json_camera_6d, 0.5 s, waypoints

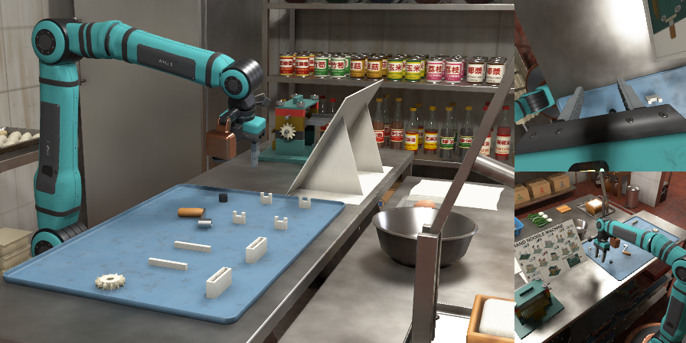R -38 -34 1762, -1 85 53, 88 26 -40, 60. Base. Camera 495, 0 -97 -25
{"arm": {"position": [-0.038, -0.034, 1.762], "rotation": [0.478, -0.463, 0.746, 0.878, 0.259, -0.402], "gripper": 0.060}, "base": [0.000, 0.000, 0.000]}

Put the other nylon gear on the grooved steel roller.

{"arm": {"position": [-0.117, 0.020, 1.556], "rotation": [0.554, -0.089, 0.828, 0.805, 0.309, -0.506], "gripper": 0.060}, "base": [0.000, 0.000, 0.000]}
